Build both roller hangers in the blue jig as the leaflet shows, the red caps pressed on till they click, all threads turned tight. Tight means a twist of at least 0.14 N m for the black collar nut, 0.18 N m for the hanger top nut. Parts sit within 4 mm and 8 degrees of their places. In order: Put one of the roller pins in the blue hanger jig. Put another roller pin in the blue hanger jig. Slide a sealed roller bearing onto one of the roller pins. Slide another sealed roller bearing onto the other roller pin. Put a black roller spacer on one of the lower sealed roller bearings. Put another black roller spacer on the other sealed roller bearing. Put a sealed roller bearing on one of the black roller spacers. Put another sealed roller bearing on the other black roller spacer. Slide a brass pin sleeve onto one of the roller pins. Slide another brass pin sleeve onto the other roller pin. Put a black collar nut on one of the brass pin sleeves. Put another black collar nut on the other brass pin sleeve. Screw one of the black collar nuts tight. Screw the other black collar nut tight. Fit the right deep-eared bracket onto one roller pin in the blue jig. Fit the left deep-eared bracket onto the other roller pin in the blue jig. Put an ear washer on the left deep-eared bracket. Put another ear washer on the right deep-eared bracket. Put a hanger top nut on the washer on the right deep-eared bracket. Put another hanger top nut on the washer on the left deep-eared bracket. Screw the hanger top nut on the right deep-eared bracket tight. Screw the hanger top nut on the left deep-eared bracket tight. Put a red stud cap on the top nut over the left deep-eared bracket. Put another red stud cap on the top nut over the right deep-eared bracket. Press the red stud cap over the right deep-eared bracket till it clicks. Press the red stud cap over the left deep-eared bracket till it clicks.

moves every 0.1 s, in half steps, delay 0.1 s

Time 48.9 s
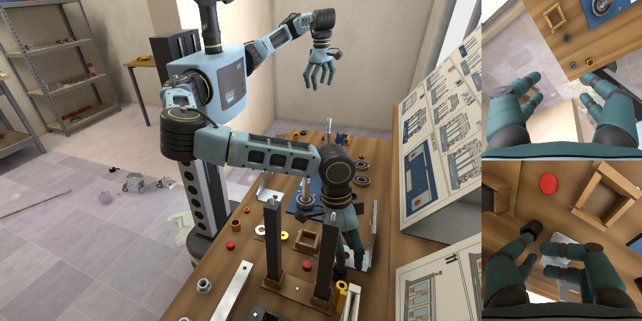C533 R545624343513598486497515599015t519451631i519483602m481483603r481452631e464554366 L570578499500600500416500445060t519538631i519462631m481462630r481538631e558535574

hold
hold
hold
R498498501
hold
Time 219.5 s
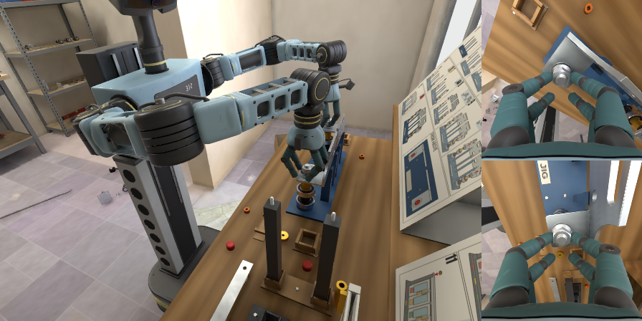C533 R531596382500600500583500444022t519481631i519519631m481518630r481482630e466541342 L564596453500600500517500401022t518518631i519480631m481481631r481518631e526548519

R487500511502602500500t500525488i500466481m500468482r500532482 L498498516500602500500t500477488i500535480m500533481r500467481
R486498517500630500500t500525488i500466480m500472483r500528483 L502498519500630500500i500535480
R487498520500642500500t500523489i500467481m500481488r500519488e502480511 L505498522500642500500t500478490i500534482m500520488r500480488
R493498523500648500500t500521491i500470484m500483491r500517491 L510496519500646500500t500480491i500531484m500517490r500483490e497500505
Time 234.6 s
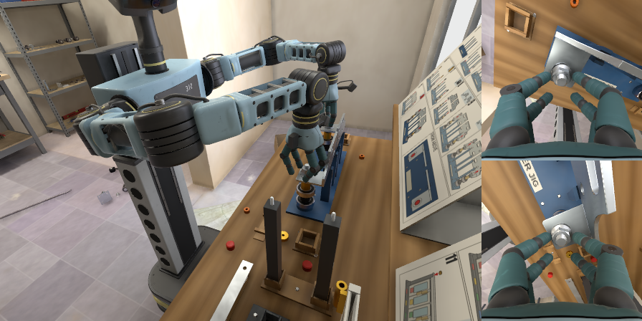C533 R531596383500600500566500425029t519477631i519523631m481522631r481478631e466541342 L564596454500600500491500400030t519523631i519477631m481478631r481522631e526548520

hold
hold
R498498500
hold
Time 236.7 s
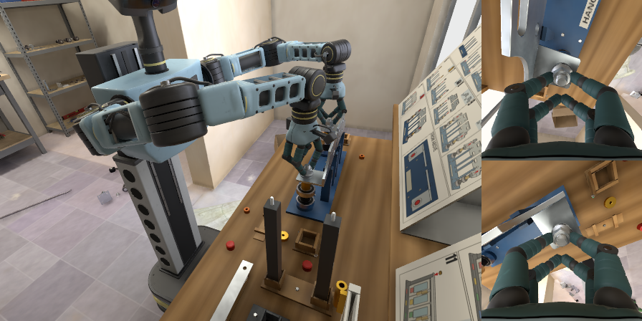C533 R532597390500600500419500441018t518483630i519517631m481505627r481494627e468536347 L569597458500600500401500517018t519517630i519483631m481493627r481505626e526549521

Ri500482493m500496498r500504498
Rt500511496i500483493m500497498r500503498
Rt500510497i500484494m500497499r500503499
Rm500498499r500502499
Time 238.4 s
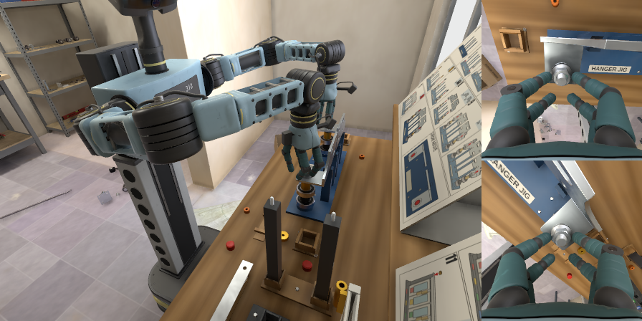C533 R530597384501600500548500412029t518477631i519523631m481520630r481480630e466540342 L564596455501600500468500405028t519522631i519478631m481482629r481518629e525549521

R507498489500416500500 L497498487500418500500t500501500r500503501
Rr500499501 L497498493500460500500m500498501
hold
hold
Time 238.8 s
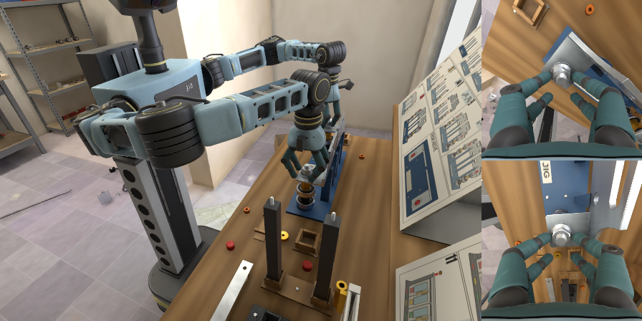C533 R532597382500600500587500450029t518477631i519523631m481522631r481478630e466542342 L564596452500600500522500402029t519522631i519477631m481478631r481522631e526548519

hold
hold
R496500499500510500500t500505500i500496500m500495500r500505500 L498500501500508500500t500496500i500504500m500505500r500496500
R494500501500518500500 L496500501500518500500
R494500501500524500500t500505500i500496500m500495500r500505500 L495500503500524500500i500504500m500505500r500496500
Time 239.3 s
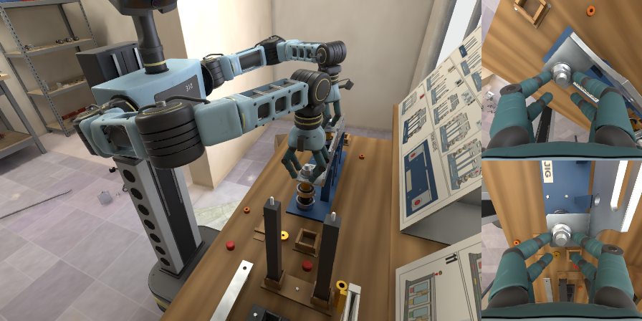C533 R532597382500600500588500453029t518478631i519523631m481522631r481478631e466542342 L564596452500600500525500403029t519523631i519477631m481478631r481522631e526548519

R493500503500532500500t500499500i500496500m500496500r500504500 L497500505500534500500t500496500i500504500m500504500r500496500
R490500506500566500500t500504499i500495499m500495499r500505499 L498498510500566500500t500500501i500501500m500501499r500499500
R487500511500604500500t500512495i500484494m500484493r500516493 L500498516500602500500t500490496i500516494m500516493r500485494
R486500517500632500500t500520492i500474488m500475487r500525487 L502500519500630500500t500481491i500530484m500529484r500472485
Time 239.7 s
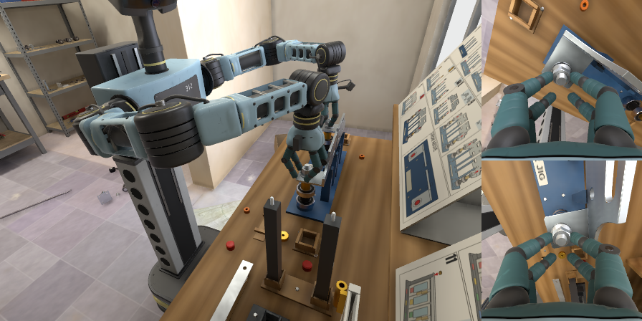C533 R531597383500600500577500436021t518481631i519518631m481516631r481484631e466542342 L564597453500600500504500400022t519519631i519481631m481484631r481517631e526548520

R487498522500644500500t500519492i500474487m500478488r500522488e500484508 L506500520500642500500t500478488i500535480m500531481r500469482
R491498522500650500500i500475488m500486493r500514493e503480513 L510498519500648500500t500481491i500531483m500518489r500481489e497500505
R497498522500652500500t500516494i500477490m500489495r500512495e506480518 L515498516500648500500t500481492i500531484m500517490r500482490e498498501
R501498523500652498500t500514495i500479491m500490496r500510496e510482521 L518498512500650500500i500530485m500517491r500483491e500498498
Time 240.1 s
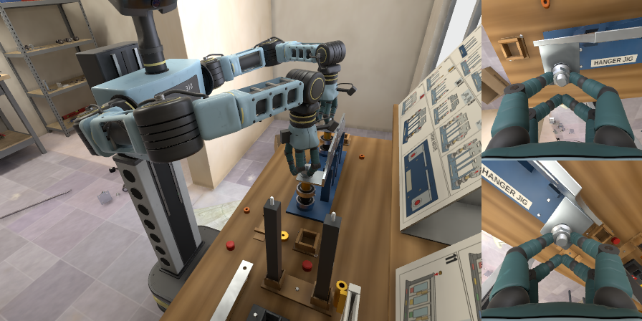C533 R530597385500600499522499402018t518483630i519518630m481505626r481494627e466539343 L564597456500600500443500418018t519517629i519483630m481496626r481506626e525549522

R506498520500652498500t500513495i500480492m500491496r500509496e511484523 L519498508500650500500i500529485m500516491
R510498517500652498500i500481492m500492496r500507496 L520498503500650500500t500482493i500528486r500484492
R513498515500644500500t501511496i500483493m500494497r500506497 L519498498500642500500i500527487m500515492r500485492
R510498509500604500500i500484494m500495497r500505497 L513498497500604498500t500483493m500514492
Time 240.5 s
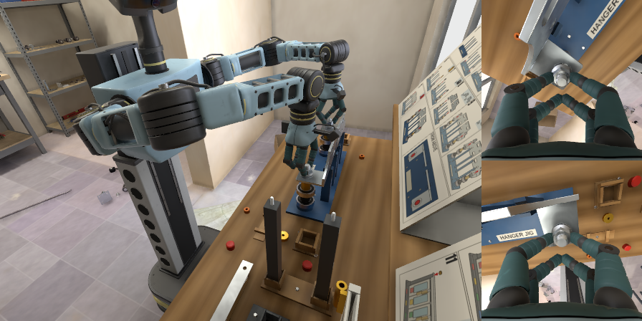C533 R531597389500600500433500426018t518483630i519518631m481506627r481494627e468536346 L568597458500600500400500498018t519517630i519483630m481496626r481506627e525549521

R505498505500560500500t500510497i500485495m500496498r500504498 L507498497t500484494i500526488m500513493r500486493
R500498500500524498500t500510497 Li500525489r500487493
L498498500500508500500i500524489m500512493
Ri500485495 Lt500485495m500512494r500488494
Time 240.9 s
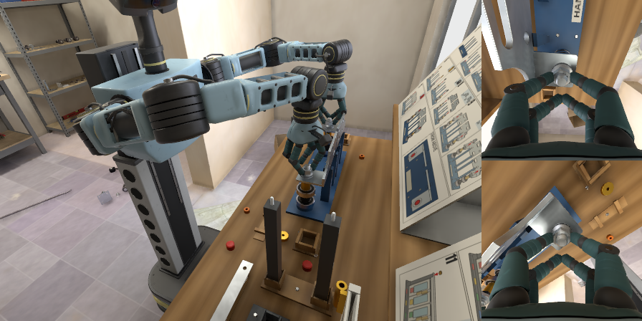C533 R532597391499600500407499463019t518483631i519518631m481506627r481494627e469535348 L570597458500600500409500540018t519517630i519483630m481495627r481506627e526550520

Rt500510497i500486495m500497499r500503499 Lm500511494r500489494
Rt500509497i500487495 Li500523490
R496498499500496500500t500505499i500493498m500499500r500502500 L496498499500494500500t500493497i500512496m500506497r500494497
R496498499500488500500t501500500i500499500m500499500r500501500 L496498499500486500500t500500499i500501500m500501500r500499500
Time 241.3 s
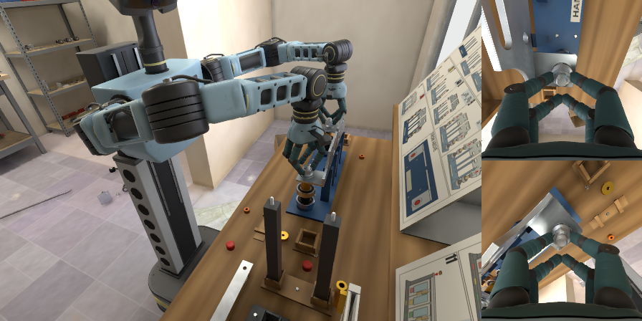C533 R532597391500600500407500464019t518483631i519518631m481506628r481493628e469535348 L570597458500600500409500542018t519517630i519483630m481495627r481506627e526550520

R493498496502462500500t500498500i500502500m500502500r500498500 L492498500500462500500t500502500i500498500m500498500r500502500
R487498493502426500500t500496500i500504500m500504500r500496500 L485498503500424500500t500504500i500496500m500496500r500504500
R484498488500394500500t500495500i500505500m500510501r500490501 L479498501500394500500i500496500
R483500484500376500500t500497500i500505500m500511502r500489502 L478496499500374500500i500498500e497496505
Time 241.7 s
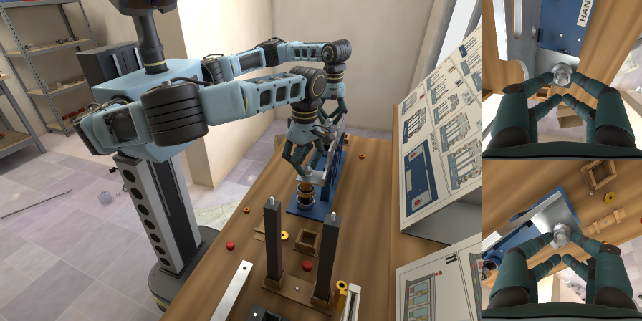C533 R532597390500600500419500441025t519479631i519521631m481509628r481491628e468536347 L569597458500600500401500517025t519521630i519480631m481492627r481509627e526550521

R486500482500370500500i500501500m500510502r500490502 L477496495500368500500t500500501i500499500m500491502r500508502e497492503
R488498479500368500500m500507502r500493502 L478498491500364500500t500500501m500489503r500509503
R493500478500368500500m500505501r500495501 L478498487500364500500
R497500479500368500500m500503501e494512488 L481498483500364500500i500499500m500493502r500506502
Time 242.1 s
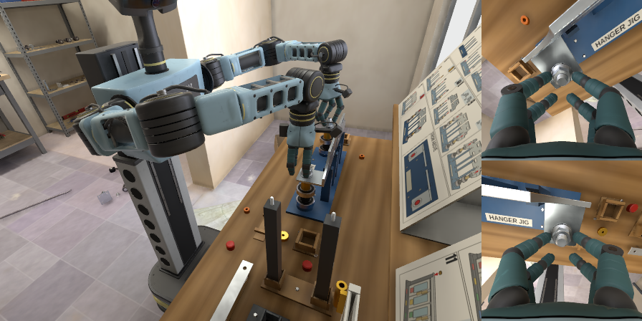C533 R530597387500600500478500402030t519477631i519523631m481520630r481480631e467538344 L566597457500600500416500446028t519522631i519478631m481484629r481517629e525549522

R501500478500368498500e496508491 L486498482500364500500m500495501r500504501
R505498481500366498500 L488498481500364500500t500501500r500503501
R508498481500366500500 L492498480500364500500m500498501
R512498484500366500500 L497498479500364500500r500502500e508492483
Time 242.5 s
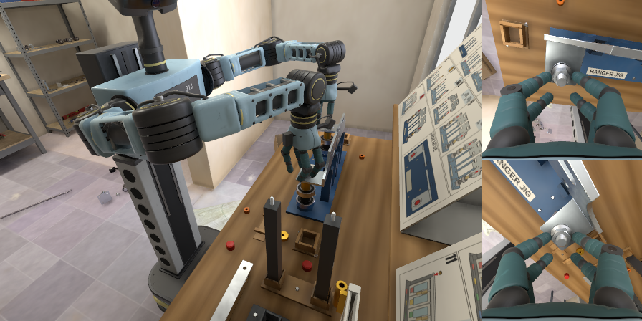C533 R530597384500600500551500414030t519477631i519523631m481522631r481478631e466540342 L564597454500600500476500403029t519522631i519477631m481478630r481521631e525549521

R511500488500390500500 L498500481500388500500
R506500491500430500500 L499500487500428500500r500501500
R501500496500466500500
hold
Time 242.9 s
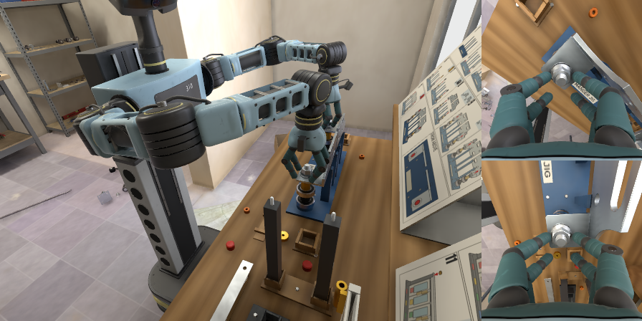C533 R532597382500600500589500454030t519477631i519523631m481522631r481478631e466542342 L564597452500600500533500405030t519523631i519477631m481478631r481523631e526548519

hold
hold
R496498499500508500500t500505500i500495500m500495500r500504500 L498498500502508499500t500495500i500505500m500505500r500495500
R494498501500518498500 L496498501502518499500
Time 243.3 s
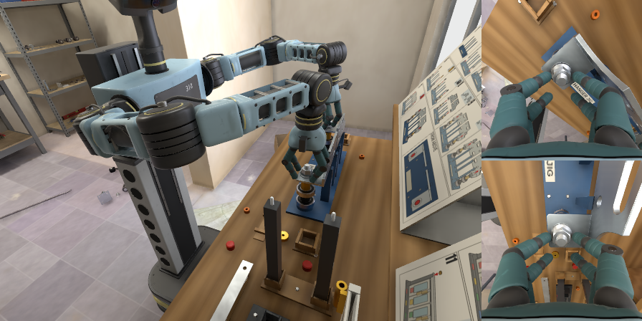C533 R532597382500600500590500457030t519477631i519523631m481522631r481478631e467542342 L564597452500600499535500407030t519523631i519477631m481478631r481523631e527548519

R492498500500524498500t500505500i500495500m500495500r500504500 L495498503502524499500t500495500m500505500r500495500
R491498502500534498500t500501500i500496500m500496500r500504500 L495498505500534500500t500499500i500501500m500501500r500499500
R488500506500566500500t500505498i500492497m500493497r500506498 L498498510500568500500t499491496i500514495m500513495r500487495
R487500511500604500500t500514495i500479492m500482492r500518493 L498498516500606500500t499483492i500525488m500524488r500476488
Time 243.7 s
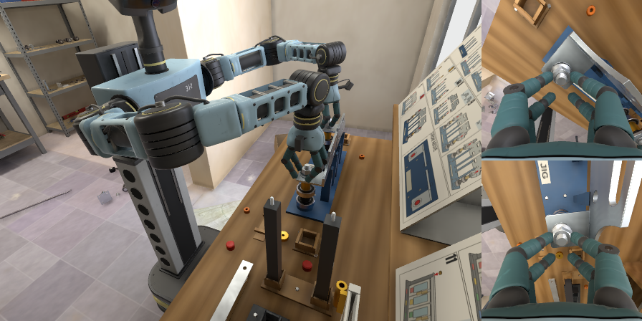C533 R531597382500600500582500443021t519481631i519519632m481516631r481483631e466542342 L564597452500600500521500402022t519519631i519481631m481483631r481518631e526548519

R486500517500634500500t500520491i500471485m500474486r500526487 L501498521500636500500t500481491i500529485m500526486r500474486
R487498522500648500500t500518492i500473487m500481490r500520490 L505498522500650500500t500484493i500527487m500516492r500485492e493502513
R491498522500652500500t500517493i500475488m500488494r500512494e503482513 L510496521500656500500t500483493e496500507
R497498524502654500500t500515495i500477490m500491496r500510496e506480518 L514496518500656500500t500484494i500526488m500513494r500488494e497500503
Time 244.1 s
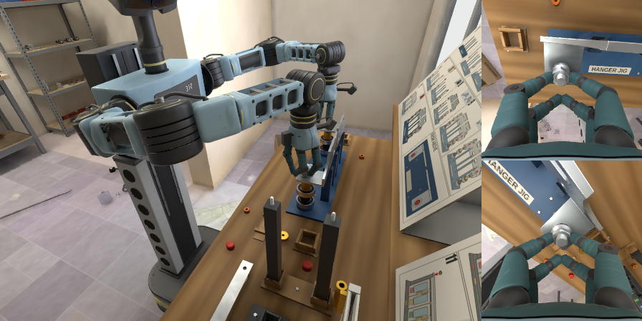C533 R530597385500600500535500406018t518483630i519517631m481505626r481494627e466541342 L564597455500600500459500409018t519516630i519482630m481495626r481506626e525549521

R501498523502654499500t500514495i500478491m500492497r500508497 L517496514502658500500m500512494e503500495
R505498522500654498500t500513495i500480491m500493497r500507497 L521496509502658500500t500485494i500525489m500511494r500489495e503504495
R510498519500654500500t500512496i500481493m500494498r500505498 L522498503500658500500i500523490m500510495e507504489
R513498515500646500500t500511496i500483493m500496498r500504498 L521498499500650500500t500486495m500509496r500490496e507502487
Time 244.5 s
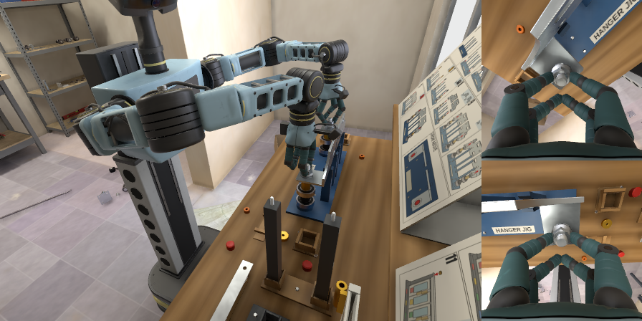C533 R530597389500600500451500413018t518483631i519517631m481505627r481494627e467537345 L567597458500600500404500473018t519517630i519482631m481495627r481506626e525549521

R510498510500606500500t500510497i500484494m500497499r500503499 L513498497500608500500i500522491m500508496r500491496
R505498505500560498500i500486495m500498499r500502499 Lt500487495i500521491m500508496r500492496
Rt501509497m500499499r500501499 L500496498500524500500t500488496i500520492m500507497r500493497
R498498500i500487496m500499500 Li500519492m500506497r500494497
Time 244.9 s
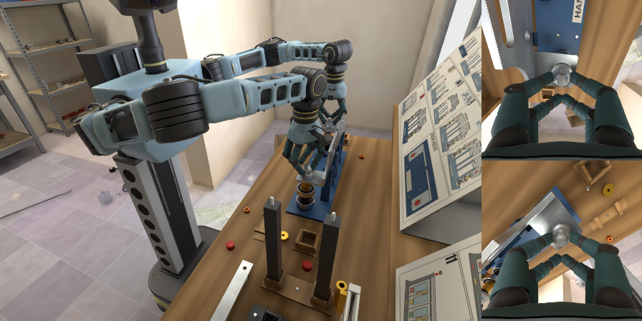C533 R532597391500600500408500460019t518483631i519518631m481506627r481493628e468535348 L570597458500600500408500538018t519517630i519482631m481495627r481506627e526549520

R498498500500502500500t500508498i500488496m500500501r500500499 Li499518493
Lt500489496m500505497r500495497
Rr500500501 Li499517494m500505498r500495498
Rt500507498i500489496m500500499r500500501 Lt500490497m500504498r500496498
Rt500506498i500490497m500501500r500498501
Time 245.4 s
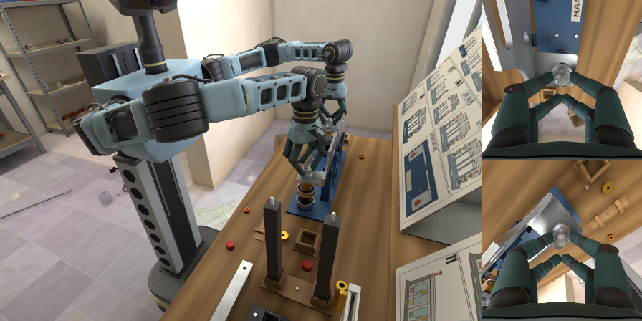C533 R533597391500600500407500463019t518483631i519518631m481507628r481492627e469535348 L570597458500600500409500541019t519517630i519482631m481494627r481506627e526549520

Rt500505498i500491497m500503501r500497501
Ri500492497m500504501r500497501 Li499516494
Rr500497501 L496496499t500490497i499515494m500503499r500497499
Rt500506498i499490497m500500499r500500499 Lt500491497i499515494r500498499
Rt500508497i499487495m500496498r500504498 Li499514495m500502499
Rt500509497i499484494m500493497r500507497 Li499514495m500502499r500498499
Rt500510497i499483494m500493498r500507498 Lt500492497i499513495m500501499r500499499
R496498499i499482493m500495498r500505498 Li499513495
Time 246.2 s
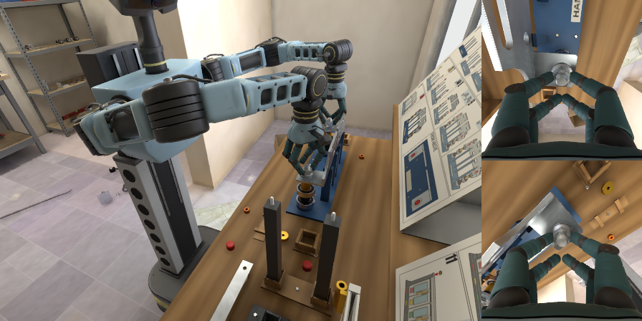C533 R533597391500600500407500463019t518483631i519518631m481507627r481492628e469535349 L570597458500600500409500541019t519517631i519482631m481494628r481507627e526549520

R494498499500496500500t500505498i500491497m500498499r500502499 L496496499500496500500t500496499i500507498m500501500r500499500
R495498497500488500500t500500499i500501500m500501500r500499500 L496496501500488498500t500499500i500501500m500501500r500499500
R489498493500458500500t500498500i500503500m500503500r500497500 L491498502500458498500t500502500i500498500m500498500r500502500
R484498490500414500500t500496500i500505500m500505500r500495500 L483498502500414498500t500504500i500496500m500496500r500504500
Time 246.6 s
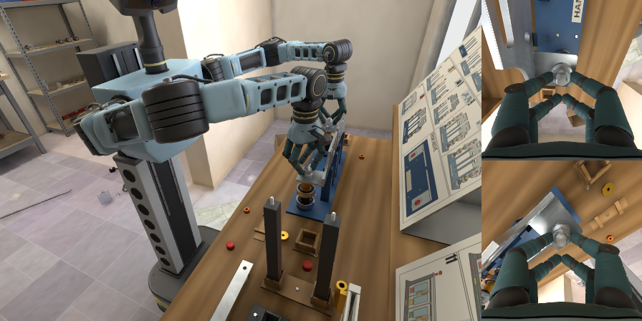C533 R532597391500600500409500460021t518482631i519519631m481507627r481492628e468535348 L570597458500600500407500538021t519518631i519481631m481493628r481508628e526549520

R481498485500376500500t500496500i500505500m500505500r500495500 L478498499498378500500t500505499i500495499m500490501r500509501
R482500481500356500500i500502500 L474498496498356500500t500505500i500496500m500488503r500511503
R487500476500348500500 L473500492498348500500t500502500i500499500m500490503r500510503e497492503
R491500475500344500500 L476500488500344500500t500499500m500493502r500507502
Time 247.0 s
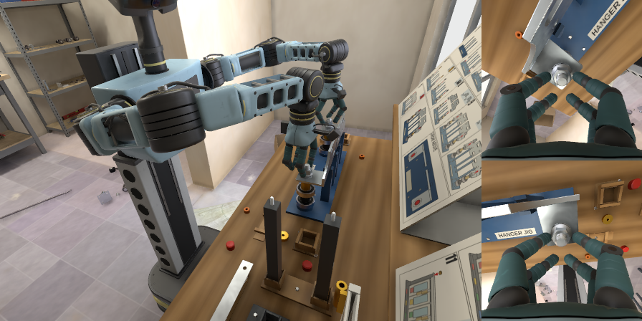C533 R530597388500600500453500412030t518477631i519523631m481511627r481487628e467537345 L567597458501600500404501473031t519524631i519477631m481484629r481517629e525550522

R498500475500342500500m500506502r500495502 L479498483500342500500m500496501
R502500474500342500500m500508503r500493503 L482498479500342500500m500497501r500503501
R507498477500342500500m500509503r500493503e499514494 L487498476500342500500
R511498478500342500500r500494502e502512499 L493498476498342500500
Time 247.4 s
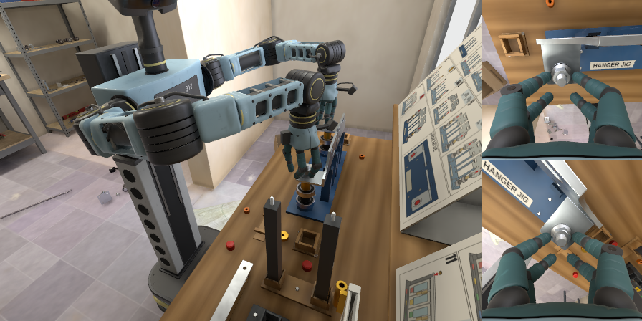C533 R530597384500600500538500408029t518477631i519523631m481517629r481482630e466541342 L564597455500600500460500409029t519523631i519477631m481478631r481522631e525548521

R512498484500368500500m500504501 L497498479498370500500m500499500
R506500491500416500500 L497498487500416500500
hold
hold
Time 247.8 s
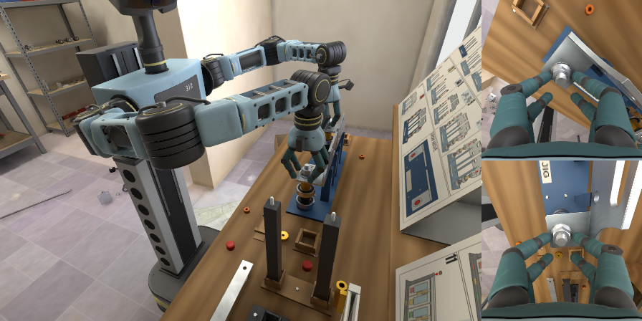C533 R532597382500600500587500451029t518477631i519523631m481522631r481478631e466542342 L564597452500600500525500403029t519523631i519477631m481477631r481523631e526548519

hold
hold
R498498500500508500500t500505500i500495500m500496500r500505500 L498500500500508498500t500496500i500505500m500505500r500495500
R498498500500516498500 L498502500500518498500
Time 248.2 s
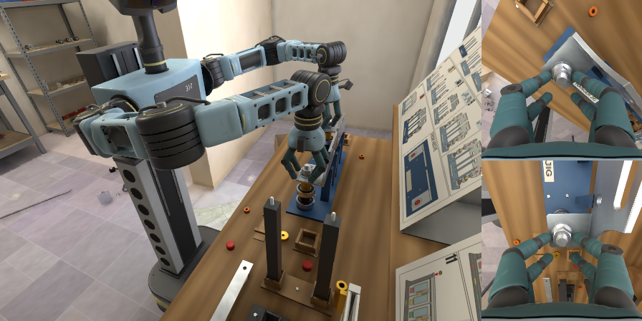C533 R532597382500600500589500454029t518477631i519523631m481522631r481478631e466542342 L564597452500600500528500404029t519522631i519477631m481477631r481523631e527548519

R496498501500524498500t500505500i500495500m500496500r500505500 L498502501500524498500t500496500i500505500m500505500r500495500
R493498503500534500500t501500500i500498500m500498500r500501500 L497500503500534500500i500501500m500502500r500498500
R490500506502566500500t500509497i500486495m500487496r500513495 L498498510500566500500t500491497i500515494m500514494r500486494
R487500511502604500500t500518492i500473487m500475488r500526487 L498498516500604500500t499483493i500529486m500527487r500473487
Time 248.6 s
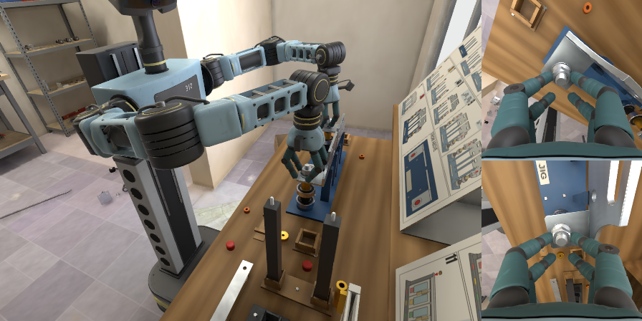C533 R531597382500600500581500441022t519481631i519519631m481518631r481483631e466542342 L564597453501600500513500401022t519518631i519480632m481483631r481517631e526548519

R486500517502632500500t500522489i500468482m500471483r500530483 L501498521500632500500t499480490i500534481m500530483r500470483
R487498522500646500500t500520491i500471485m500482490r500518490e500482508 L505498522500644500500t500482492i500530484m500518490r500482490e493500511
R491498522500650500500t500519492i500472486m500485492r500515492e503480513 L510498519500650500500i500529486m500515492r500485492
R497498524500652500500t500518493i500473487m500486493r500514493e506480518 L514498518500652500500t500484493i500527487m500514493r500487493
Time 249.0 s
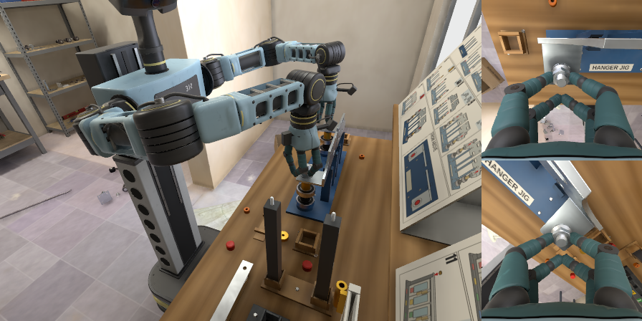C533 R530597385500600500522500403017t518483630i519517631m481506626r481495626e466541342 L564597456500600500445500416018t519516630i519483631m481495626r481505626e525549521

R501498523502652500500t500517493m500487493r500513493e510484521 L518498512502652500500t500485494i500526488m500512494r500488494
R506498520502652500500t500517494i500474488m500487494r500512494 L519498508502652499500t500486495i500525490m500511495r500489495
R510498519502652500500t500516494i500476489m500489494r500511495 L520498503500652498500i500524490m500510495r500490495
R513498515500644500500t500515495i500477490m500489495r500510495 L521498499500644500500t500487495i500523490
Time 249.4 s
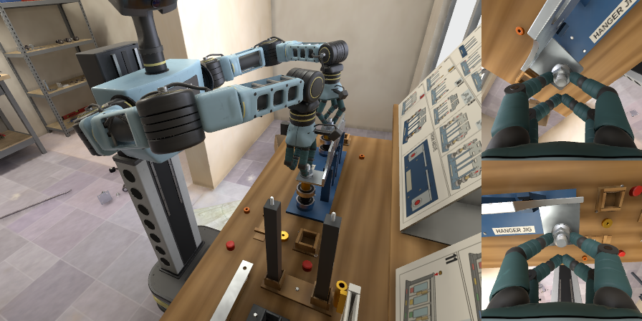C533 R531597389500600500441500419018t518483630i519517631m481506627r481495626e467538345 L568597458501600500401501486018t519517630i519482631m481494627r481506627e525549522

R510498509500606500500i500478491m500491496r500509496 L515498497500604500500t500487496i500521491m500509496r500492496
Rt501514495i500479491m500492496r500508496 L507498497500560500500t500488496i500520492m500507497r500493497
Rt501512496i500480492m500493497r500506497 Lt500489496i500519492
R498498500t500511496i500482493m500494498r500505498 Lm500506497r500494497
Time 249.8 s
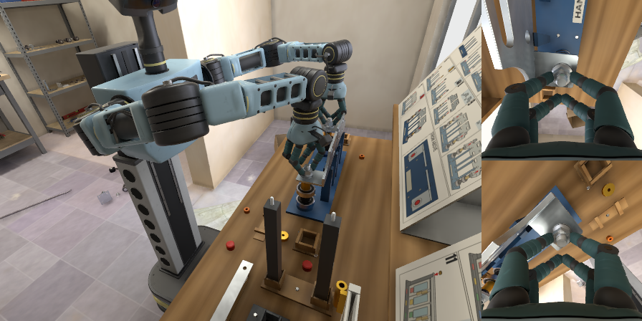C533 R532597391500600500408500462018t518483631i519517631m481506627r481495627e468536348 L570597458500600499409500540019t519517630i519483631m481494627r481506627e526550520

Ri500483493m500496498r500504498 Lt499490497i500517494m500505498r500495498
Rt500510497i500484494r500503499
Ri500485494m500497498 Li500516494m500504498r500496498
R496498499500496500500t500505498i500492497m500498499r500501499 L496498499502494499500t500495498i500508497m500502499r500498499
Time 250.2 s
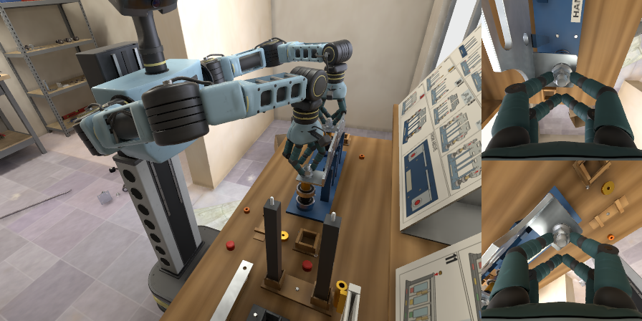C533 R532597391500600500407500463018t518483631i519517631m481507628r481494627e469536348 L570597458500600500409500542019t519517631i519482631m481494628r481506627e526550520

R496500499500488500500t500501500i500499500m500499500r500501500 L496498501502486499500t501500500i500500499m500501500r500499500
R493500496498458500500t500498500i500502500m500502500r500498500 L491498502502458500500t501502500i500498500m500498500r500502500
R485500492498414500500t500496500i500504500m500504500r500496500 L483498502500414500500t500504500i500496500m500496500r500504500e497496505
R483500486500376500500t500494499i500505499m500509501r500490501 L478498499500376500500t500504500i500496500m500495500r500505500e497496505
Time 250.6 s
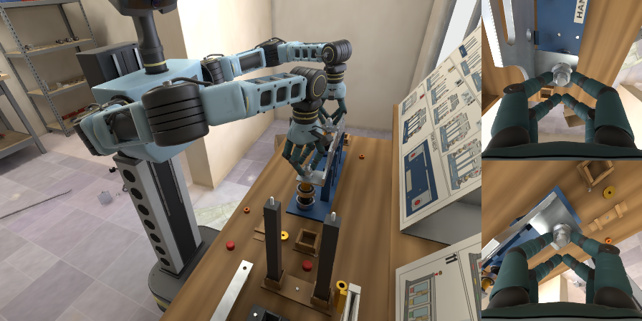C533 R532597390500600500410500456021t518481631i519519631m481508628r481493628e468536348 L570597458501600501406500534022t519519631i519481631m481493628r481507628e526550520

R482500479500356500500t500496500m500511502r500488502 L474498496499356498500e497494505
R487498478500348500500t500499500i500501500m500510503r500489503 L475498492499346498500m500498500r500502500e497498505
R491498475500344500500m500507502r500492502 L476498488499344498500t500499500m500494501r500506501e500494498
R495498476500342500500 L479498483500342500500t500499500m500492502r500508502
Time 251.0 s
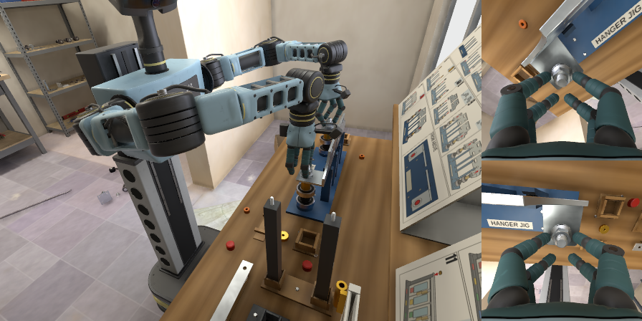C533 R530597387500600500473500404030t518477631i519523631m481519630r481481630e467538344 L566597457501600500412501453030t519523631i519477631m481488628r481512628e525549522

R502500474500342500500m500503501r500497501 L482500479500342500500t499500500m500492502r500508502
R507500477500342500500 L487500476498342500500t500501500m500494502r500507502
R511500478500344500500e502514499 L491498475499342498500m500496502
R512498484500370500500e503508503 L497498479498368500500m500497501r500503501
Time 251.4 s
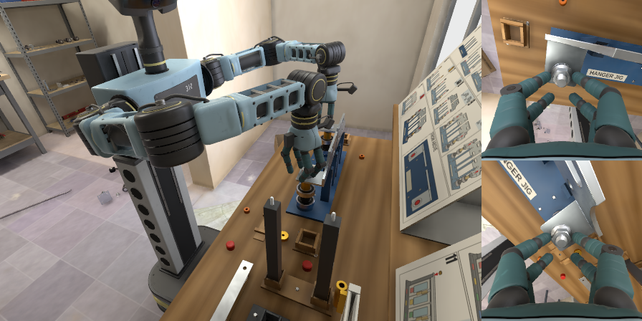C533 R531597384500600500557500418029t518477631i519523631m481522631r481478631e466541342 L564597454500600500481500402030t519522631i519477631m481480630r481520630e526549521

R506498491500416500500 L497498485500416500500
hold
hold
hold
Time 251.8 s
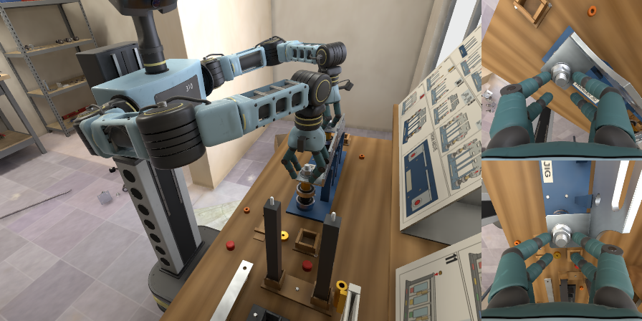C533 R532597382500600500588500453029t518477631i519523631m481522631r481477631e466542342 L564597452500600500528500404030t519523631i519477631m481478631r481522631e527548519

hold
R496500499500508498500t500504500i500495500m500495500r500505500 L498498501500508500500t500496500i500505500m500505500r500496500
R496500499500516498500 L497498503500516500500
R494500501500524498500t500504500i500495500m500495500r500505500 L497498505500524500500t500496500i500505500m500505500r500496500
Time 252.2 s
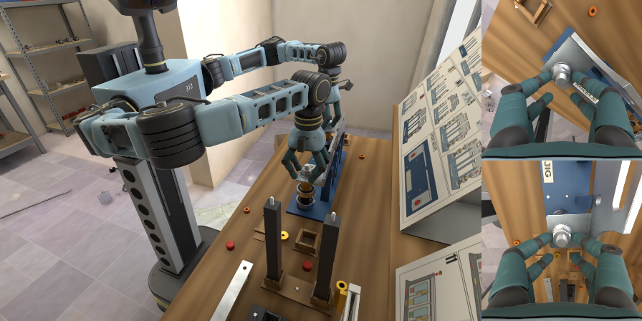C533 R532597382500600500588500452025t518479631i519521631m481521631r481479631e466542342 L564597452500600500526500404026t519521631i519479631m481480631r481521631e527548519

R493500503500534500500t500504500i500496500m500496500r500504500 L497498505500534500500t500496500i500505500m500504500r500496500
R488500506500566500500t500505498i500491497m500491497r500508497 L497498512500566500500t500494498i500511496m500510496r500490497
R485500511500604500500t500514494i500476489m500477489r500522490 L498500516500604500500t500485493i500525488m500523489r500477489e493500513
R486500515502632500500t500522489i500465480m500468481r500532481 L501500521500632500500t499479490i500533481m500530483r500470483e493500513
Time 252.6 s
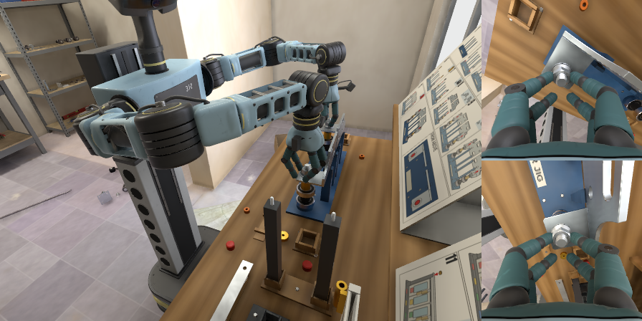C533 R531597383500600500577500436020t518482631i519518631m481515631r481485631e466542342 L564597453500600500508500400021t519518631i519482631m481485630r481516630e526549520

R487498520502644500500t500520491i500469483m500478487r500523487 L505498522500646500500t499481492i500529485m500519489r500481489e493500513
R493498523500650500500t500519492i500470484m500483490r500517490 L510498519500650500500m500516492r500484492
R497498524500652500500t500518493i500472486m500485492r500515492 L512498517500650500500t500482493i500528487m500514493r500486493
R501498523500652500500t501517493i500473487m500486492r500514492 L518498512500652500500t500483493i500527487
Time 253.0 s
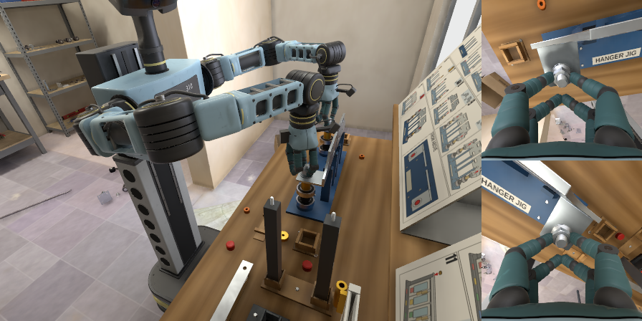C533 R530598386500600500501500400017t518483630i519517631m481505626r481494626e466540342 L565597457500600500429500430018t518517630i519483631m481495626r481506627e525549522

R505498522500652498500t501516494i500474488m500487493r500513493e509482523 L519498508500652500500t500484494i500526488m500513493r500487493
R510498519500652498500i500475489m500488494r500513494e511482525 L522498503500652500500i500524489m500511494r500488494
R513498515500644498500t500515495i500476489r500512494e511484525 L521498499500644500500t500485494r500489494
R510498509502604499500e508490518 L515498497500604500500t500485495i500523490m500510495r500490495
